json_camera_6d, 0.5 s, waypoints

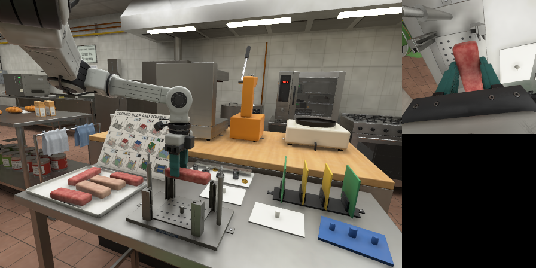R -70 115 663, -3 98 22, 38 -19 90, 42. Base. Camera 400, 3 -97 -22
{"arm": {"position": [-0.070, 0.115, 0.663], "rotation": [-0.923, -0.111, 0.369, 0.384, -0.192, 0.903], "gripper": 0.042}, "base": [0.000, 0.000, 0.000]}

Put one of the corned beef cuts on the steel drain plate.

{"arm": {"position": [-0.070, 0.158, 0.672], "rotation": [-0.923, -0.109, 0.369, 0.384, -0.192, 0.903], "gripper": 0.032}, "base": [0.000, 0.000, 0.000]}
